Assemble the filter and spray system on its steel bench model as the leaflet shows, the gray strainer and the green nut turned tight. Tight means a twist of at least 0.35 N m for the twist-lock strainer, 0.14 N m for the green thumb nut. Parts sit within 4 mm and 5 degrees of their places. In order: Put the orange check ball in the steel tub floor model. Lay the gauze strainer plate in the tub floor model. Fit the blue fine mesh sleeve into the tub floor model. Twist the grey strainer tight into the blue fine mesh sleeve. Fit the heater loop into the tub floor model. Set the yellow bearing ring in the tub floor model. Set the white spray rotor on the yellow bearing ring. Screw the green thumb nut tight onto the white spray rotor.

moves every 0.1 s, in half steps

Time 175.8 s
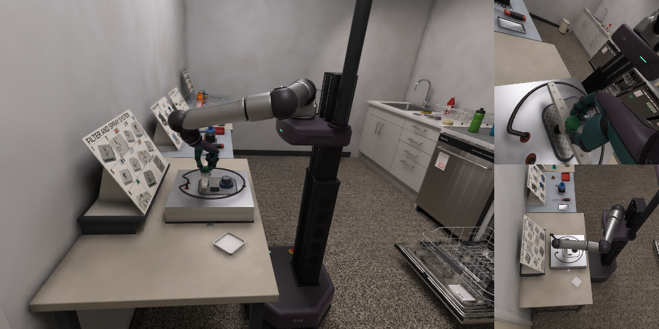C523 R462608488500600500575500566027t509526624i525569626m506567626r490542556l478541551e527534455

Rt505492500i499506500m500511499l500499503
Rt504496501i499503500m500506500r500499507l501498506
R502498501500496500500m500501500l500499503
R501496502500470500500t502501500m500498500r500500504l500500503
R501494502500440500500r500500502l500500502e553506481
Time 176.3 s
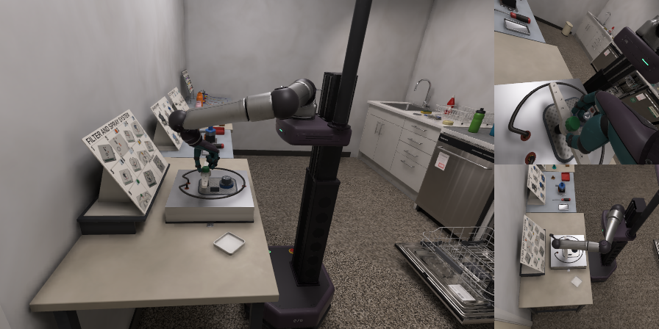C523 R462608488500600500573500569039t514520624i524574625m506574625r490540564l478540557e528534455

R503494503500412500500t501500500r500500502
R503496503500398500500e597512471
R501498502500402500500l501500501
R501502504502416501500
R501502502502444501500
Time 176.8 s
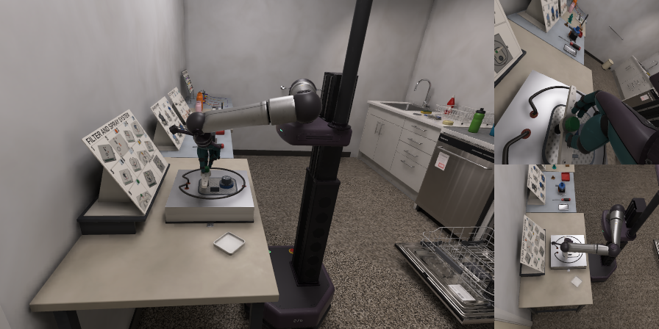C523 R462608488500600500515500599038t515520624i524574625m506573625r490540566l479540559e544535451

hold
hold
hold
R501498502
hold
Rt500505500i499495500m500496500
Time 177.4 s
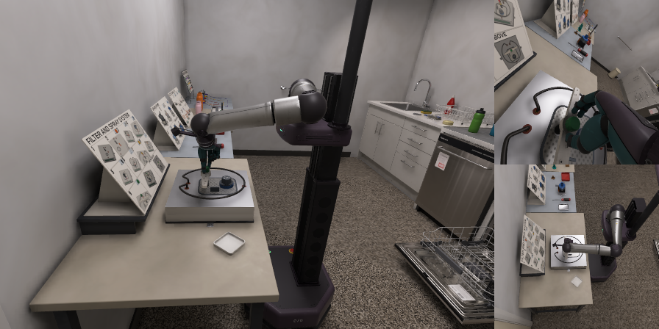C523 R462608488500600500507500600038t515520624i524574625m506573625r490540566l479540559e548535450

hold
Rt500505500i500495500m500496500
Rt500504500i500495500m500496500
Rt500504500i500495500m500496500
Rt500504500i500495500m500496500
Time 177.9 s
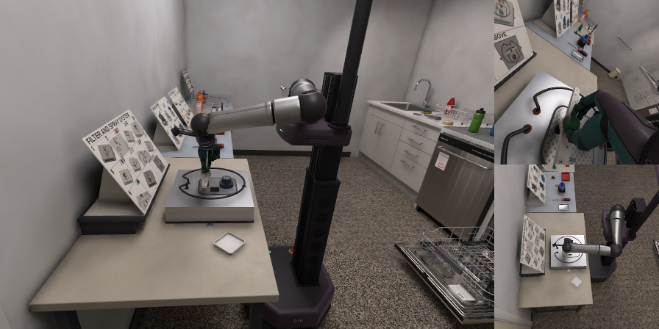C523 R462608488500600500507500600024t515527625i524565626m506566625r490540566l479540559e548535450

Rt500499500i500499500m500496500
Rt500505499i500497499m500499500
Rt501517495i499492497m500494497r500500498l500500499
Rt503527491i498487496m500490496r500500497l500500497
R501500502500504500500t503529490i498486496m499488495
R501498502500518500500t503528490m499488495r500500497l501500498
R501498502500538500500i497485495m499487495r500500497l501501498
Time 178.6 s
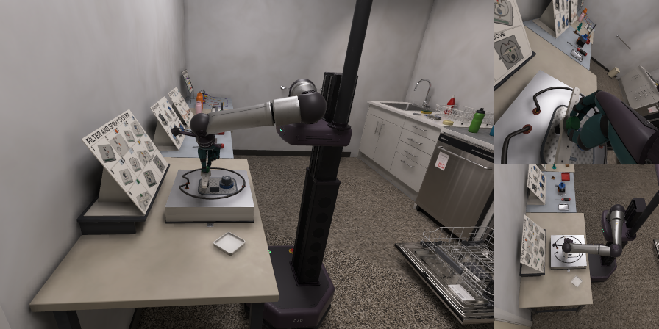C523 R462608488500600500510500600020t514529624i525564625m506565625r490540563l479540556e547535450

R503498503500558500500l501501498e445504510
R503498503500572500500t505524491i497487495m500489495r500500497l500500498
R505498504500582500500t507527490i498486495m500487495l500500498
R506498502498584499500t510527490r500501497l500500498e421498522
R506498502498576499500m500486494l500501498
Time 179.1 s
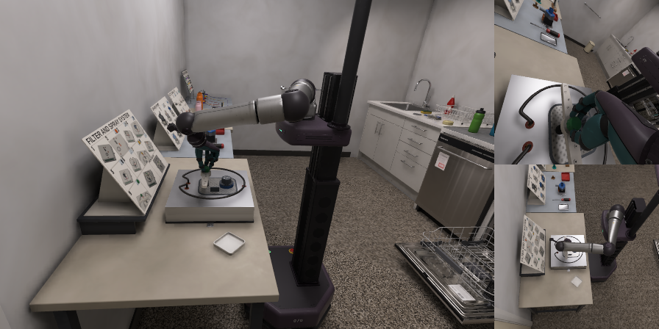C523 R461608488499600501553500585019t509530624i525562625m506566625r490540559l479540553e535535453

R506498500498564499500t513527490r500501498
R504496501500542500500
Rt515526490i496487495r499501499l500501499
hold
Rt518526490r500501499
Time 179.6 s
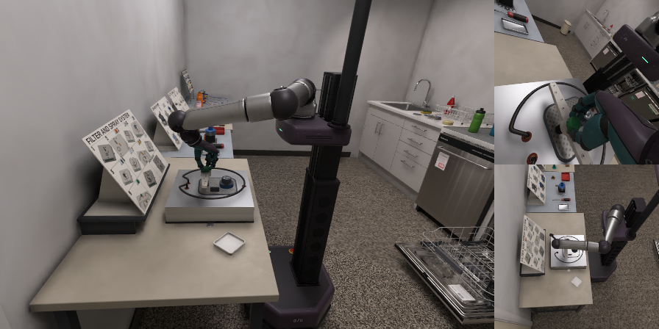C523 R461608488499600501574500567018t507531623i526562625m507566625r490542557l478542551e528535455

hold
Rt519527490m499486494r500501499
Rt515521494i497490497m499489496
Rt505507499i498497499m499496499
Rt499499500i500501500m500501500r500499500
Rt500497500i500503500m500503500
R504498501498502499500t500496500i500504500m501505500
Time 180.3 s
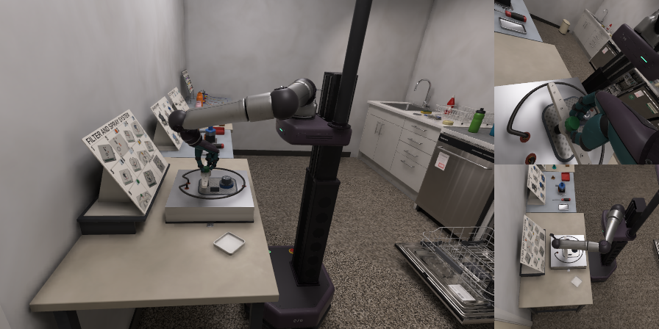C523 R462608487499600501575500566024t507528624i527565625m507568625r490542556l478542551e528534455

Rt504486500i499513500m500512500r500499502l500498504
Rt506489501i498513500m500508500r500499506l500499503
Ri498508500r500499505l501498506
Rt504499500l500500503
Ri499499500r500501504l500500503
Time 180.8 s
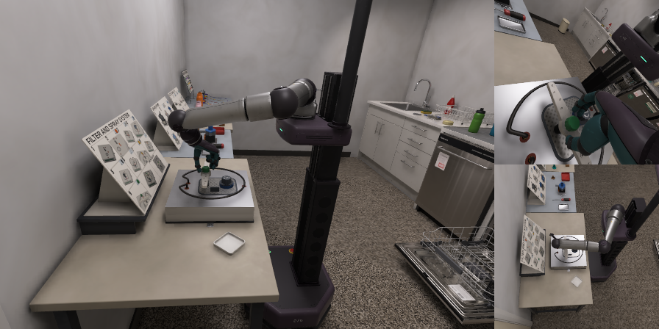C523 R462608487500600500575500566045t514517624i525577625m507577625r490541562l478540556e527534455

R501496502l500500502
R501484502r500500502
R501468502r500500502e499470502
R501442502r500499501l500500501e499446504
R501420502r500499501e503434505
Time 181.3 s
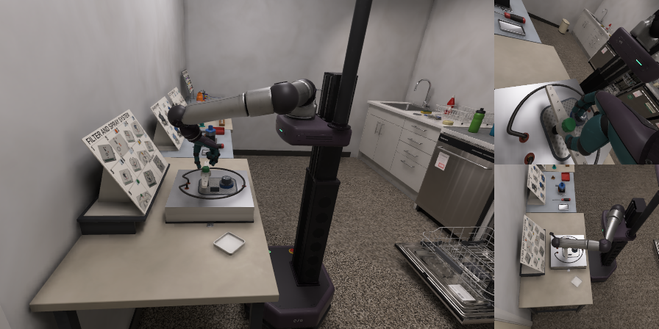C523 R462602487500600500575500566045t514517624i524577625m507577625r490541565l478540559e527530456

R501402502l501499501e501416511
R503398503e505418512
R503400503e504416516
R503410503e503418519
R501436502e499438518
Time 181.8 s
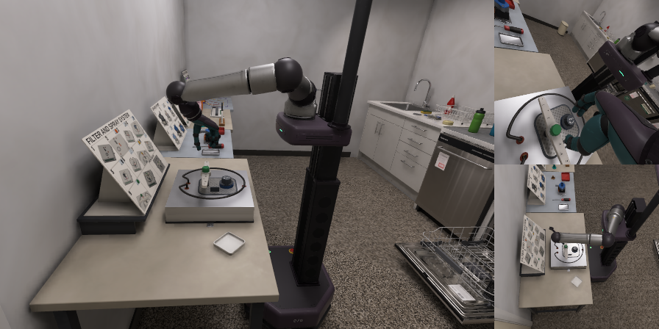C523 R462583488500600500575500566045t514517624i524577625m507577625r490540566l479539559e528514458

R501464502
hold
hold
hold
hold
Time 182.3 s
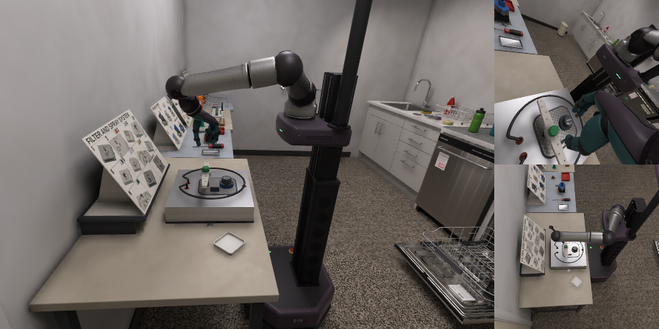C523 R462580487500600500575500566045t514517624i524577625m507577625r490540566l479539559e528509460

hold
hold
hold
hold
hold
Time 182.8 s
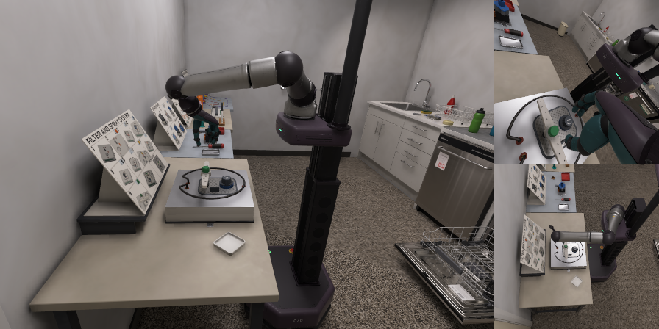C523 R462580488500600500575500566045t514517624i524577625m507577625r490540566l479539559e528509460

done
